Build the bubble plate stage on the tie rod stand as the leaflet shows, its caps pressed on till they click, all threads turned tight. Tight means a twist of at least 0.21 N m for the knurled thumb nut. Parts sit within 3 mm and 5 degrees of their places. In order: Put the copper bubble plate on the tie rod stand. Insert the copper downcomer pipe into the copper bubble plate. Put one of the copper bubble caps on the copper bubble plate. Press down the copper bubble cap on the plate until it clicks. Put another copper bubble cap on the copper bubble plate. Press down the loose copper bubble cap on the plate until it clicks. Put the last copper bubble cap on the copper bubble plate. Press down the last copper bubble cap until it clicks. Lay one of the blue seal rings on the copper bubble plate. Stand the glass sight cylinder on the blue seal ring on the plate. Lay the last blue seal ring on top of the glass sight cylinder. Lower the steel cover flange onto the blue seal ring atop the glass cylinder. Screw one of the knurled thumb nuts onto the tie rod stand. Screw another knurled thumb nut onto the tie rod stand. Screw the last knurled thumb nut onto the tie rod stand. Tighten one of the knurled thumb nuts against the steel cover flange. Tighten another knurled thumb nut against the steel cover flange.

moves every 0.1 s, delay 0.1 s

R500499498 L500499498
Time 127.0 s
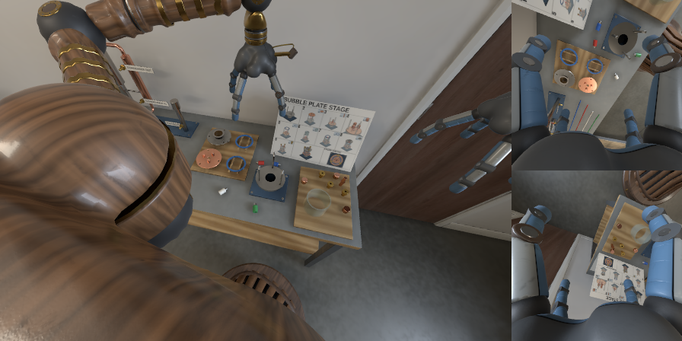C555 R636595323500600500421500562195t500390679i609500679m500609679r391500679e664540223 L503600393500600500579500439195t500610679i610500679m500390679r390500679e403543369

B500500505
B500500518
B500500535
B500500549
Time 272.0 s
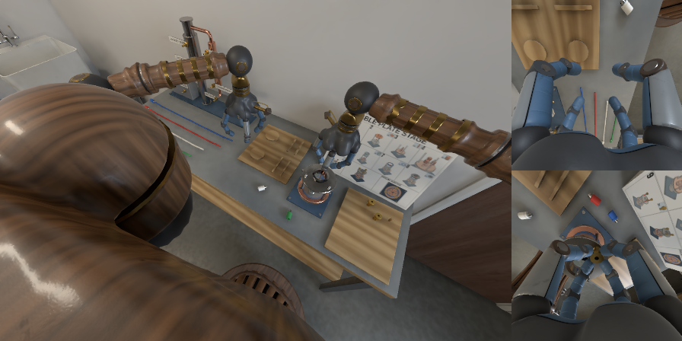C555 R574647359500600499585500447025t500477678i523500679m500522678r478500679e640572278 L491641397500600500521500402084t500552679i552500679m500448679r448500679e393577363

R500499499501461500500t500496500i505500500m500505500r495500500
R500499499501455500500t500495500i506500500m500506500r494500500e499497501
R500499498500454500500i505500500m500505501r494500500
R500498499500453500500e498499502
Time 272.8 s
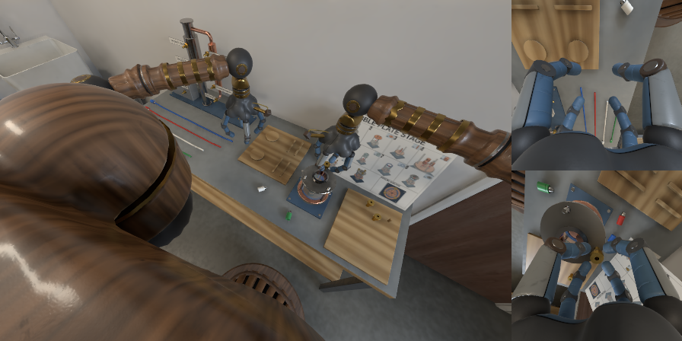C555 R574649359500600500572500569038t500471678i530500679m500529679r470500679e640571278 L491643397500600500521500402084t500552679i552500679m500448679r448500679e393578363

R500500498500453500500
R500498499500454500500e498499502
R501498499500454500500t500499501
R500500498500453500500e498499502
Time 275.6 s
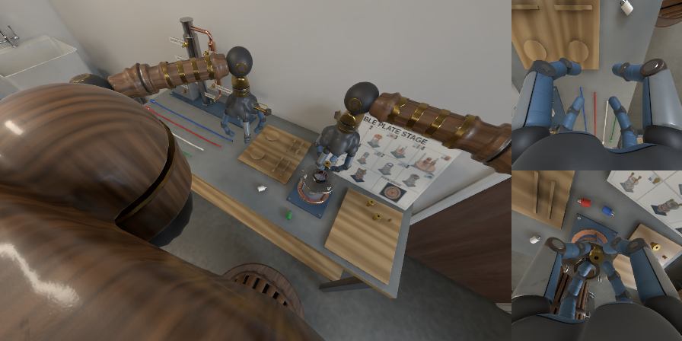C555 R574648359500600500559500420040t500470679i530500679m500529679r470500679e640567278 L491642397500600500521500402084t500552679i552500679m500448679r448500679e392577363

R500500498500501500500t500507500i494500500m500494500r505500500
R500500498500502500500t500512500i489500500m500489500r511500500
R500499499500505500500t500508500i489500500m500489500r511500500
R500499499501510500500t500503498i496500498m500496498r504500498
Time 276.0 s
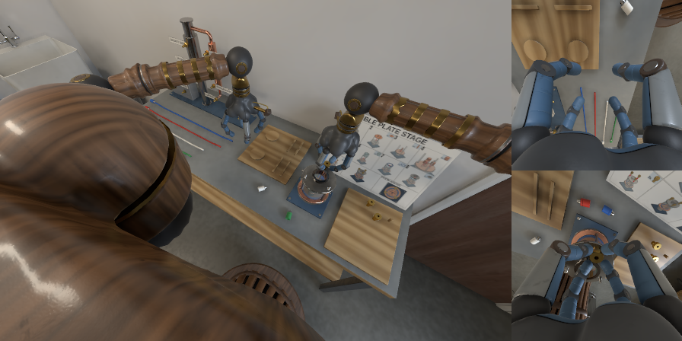C555 R574648359500600499556500417025t500478680i523500680m500522680r478500679e639567278 L491642397500600500521500402084t500552679i552500679m500448679r448500679e393577363

R500500498501522500500t500505496i493500495m500493495r506500495
R500500498500537500500t500509494i488500492m500488492r511499492e499501501
R500499498500545500500i489501493r510499494
R500498498500546500500i490501494m499490494e499501501
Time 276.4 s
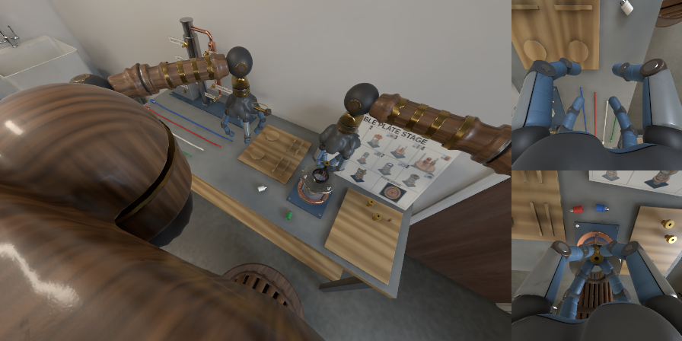C555 R574648359500600500518500402022t500479678i521499677m500521677r479500677e640567278 L491642397500600500521500402084t500552679i552500679m500448679r448500679e392577363

R501498498500547500500
R501498498500547500500e499500501
R500498498500547500500
R500498498500547500500e499500501
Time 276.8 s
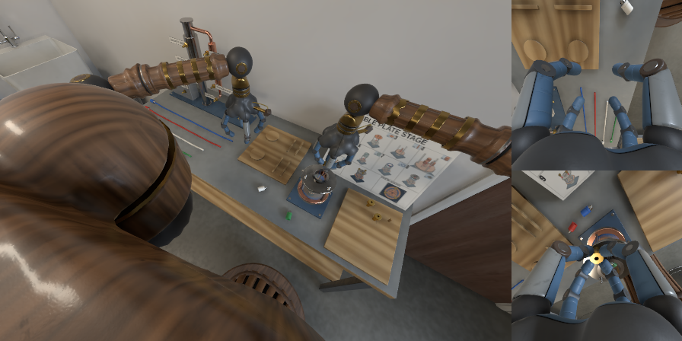C555 R574649359500600500441500419022t500479678i521500677m500521677r479500677e640568278 L491642397500600500521500402084t500552679i552500679m500448679r448500679e393577363

R500498498500547500500
R500498498500547500500e498502502
R500498498500547500500
R500498498500546500500e498500502
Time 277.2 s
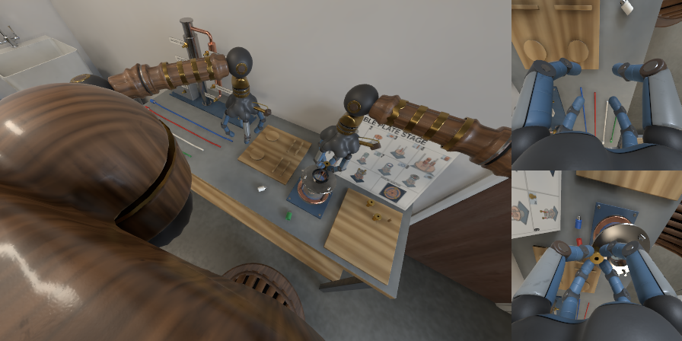C555 R574649359500600501405500470022t500479678i521500677m500521677r479500677e640568277 L491642397500600500521500402084t500552679i552500679m500448679r448500679e392578363

R500498498500546500500
R500498498500547500500e498501502
R500498498500547500500
R500498498500547500500t500507496i491501495r509498495e497501504
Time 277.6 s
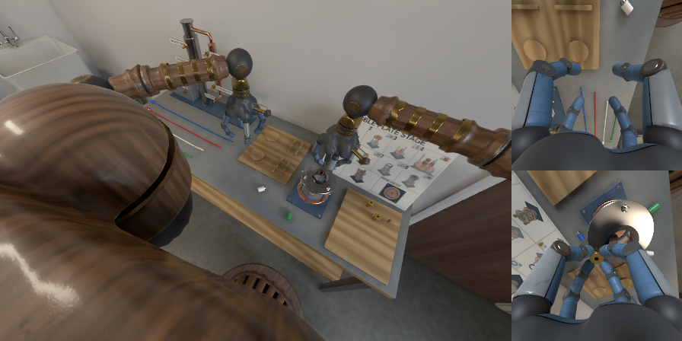C555 R574649359501600501413500549022t500479678i521500677m500521677r479501677e640570278 L491643397500600500521500402084t500552679i552500679m500448679r448500679e392578363

R500498498500547500500
R500498498500547500500e498501502
R500498498500547501500
R500498498500547500500e497503503
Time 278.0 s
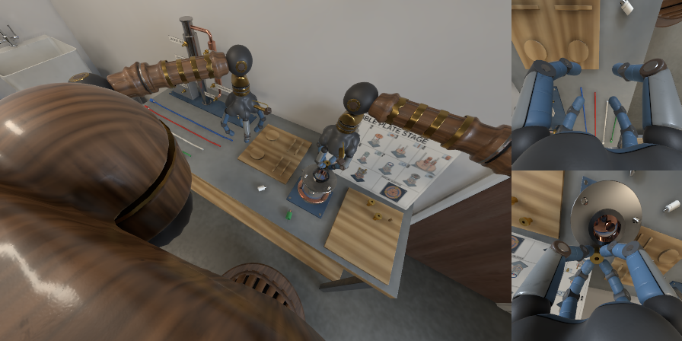C555 R574648359500600500467500595022t500479678i521500677m500521677r479500677e640569278 L491642397500600500521500402084t500552679i552500679m500448679r448500679e392577363

R500498498500547500500
R500498498500546500500e498502502
R501498498500546500500
R500498498500547500500e498502502
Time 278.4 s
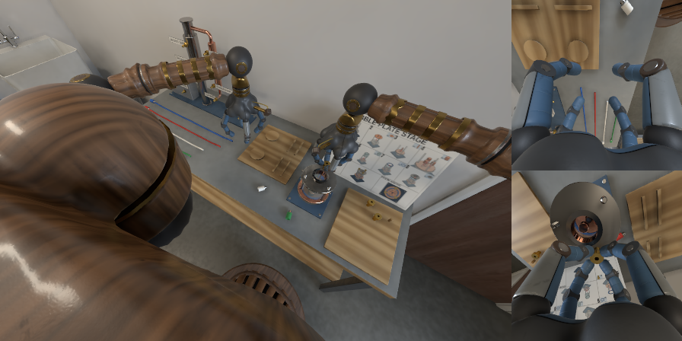C555 R574648359501600499538500593022t500479677i521500677m500521677r479500677e639570278 L491642397500600500521500402084t500552679i552500679m500448679r448500679e392577363

R500498498501547500500
R500498498501547500500e499502501
R500498498500547500500
R500498498500547500500e498502502
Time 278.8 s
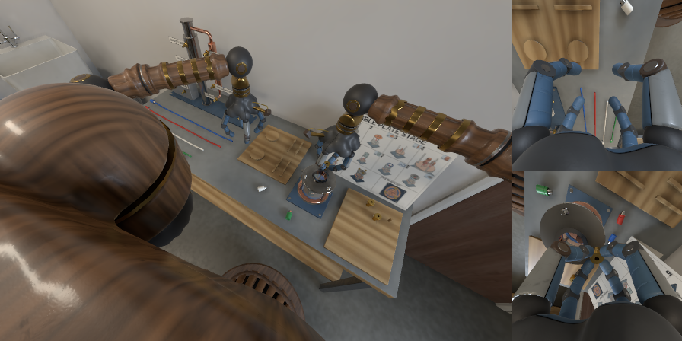C555 R574648359500600499586500552022t500479677i521500677m500521677r479500677e639570278 L491642397500600500521500402084t500552679i552500679m500448679r448500679e392577363

R500498498500547500500
R500498498500547500500e499501501
R501498498501547500500
R500498498501546500500
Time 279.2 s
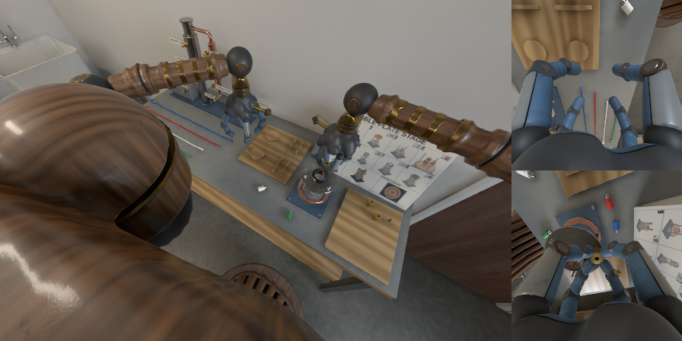C555 R574648359500600499598500482022t500479678i521500677m500521677r479500676e639571278 L491642397500600500521500402084t500552679i552500679m500448679r448500679e392577363

R500498498500537500500e497503503
R500498498500519500500
hold
hold
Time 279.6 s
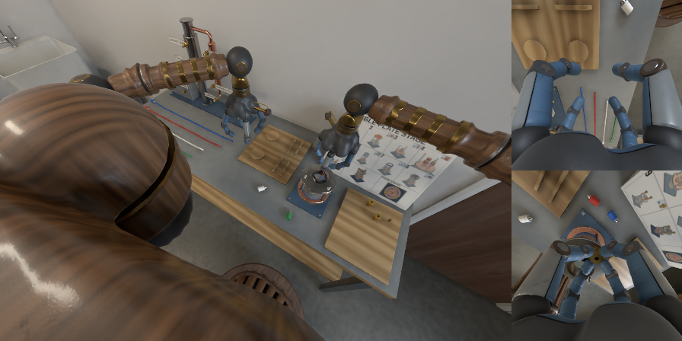C555 R574648359500600500581500442022t500479678i521500677m500521677r479500676e640572278 L491642397500600500521500402084t500552679i552500679m500448679r448500679e392577363

Rm499489494r508497496
R500498498500500500500
Rt500506497i492500496m499491495r507498497
Rt500502499i497500499m500497499r503500499
Rt500499500i501500500m500501500r500501500
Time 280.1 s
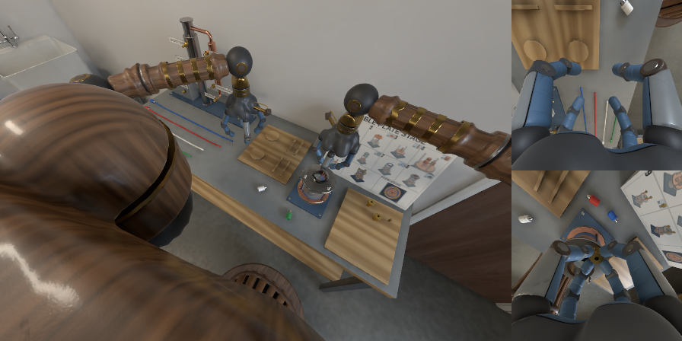C555 R574648359500600500581500442024t500478678i522500677m500521677r479500677e640572277 L491642397500600500521500402084t500552679i552500679m500448679r448500679e392577363

Rt500499500i501500500m500501500r499500500
Rt500498500i502500500m500502500r498500500
Rt500498500m500502500r497500500
Rt500497500i503500500m500503500r497500500
hold
Rt500497500i503500500m500503500r497500500
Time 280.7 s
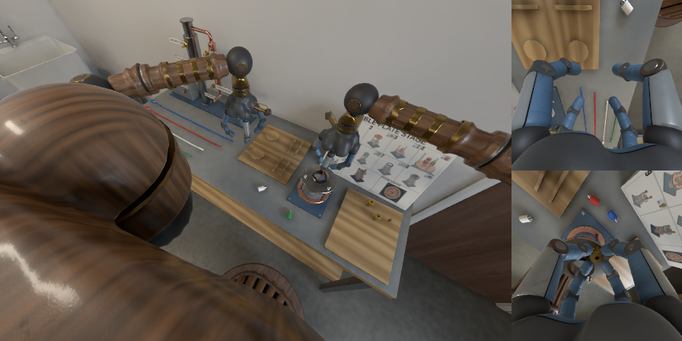C555 R574648359500600500581500442031t500474678i526500677m500525677r475500677e640572278 L491642397500600500521500402084t500552679i552500679m500448679r448500679e393577363

Rt500497500i503500501m500503501r497500501
Rm500503501r497500501
Ri502500501m500503501r497500501
Rt500499501r498500501
hold
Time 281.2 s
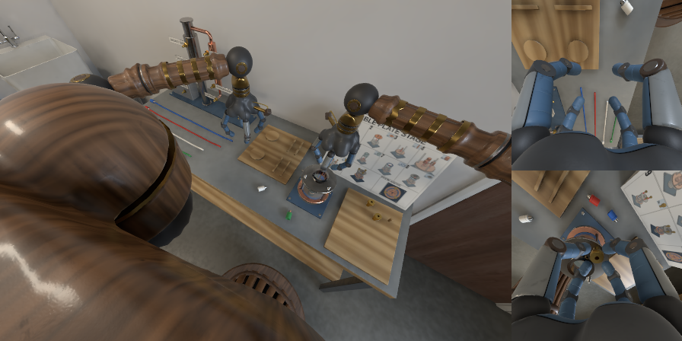C555 R574648359500600500581500442039t500471679i529500678m500529678r471500678e640572278 L491642397500600500521500402084t500552679i552500679m500448679r448500679e393577363

hold
R500489499t500497500i503500500m500503500r497500500
R501478498500498500500i504500500m500504500r496500500
R503470496500490500500t500497500r497500500e500484501
R508470493500481500500e504482497
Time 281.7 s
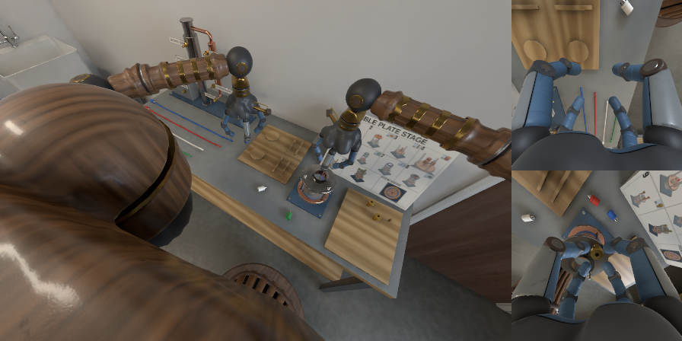C555 R574642358500600500583500445044t500468679i531500678m500532678r468500678e640568277 L491642397500600500521500402084t500552679i552500679m500448679r448500679e392577363

R520487485500475500500e514493484
R533507476500473500500e521506475
R541519471500471500500e526511466
R544522468500469500500e526513462
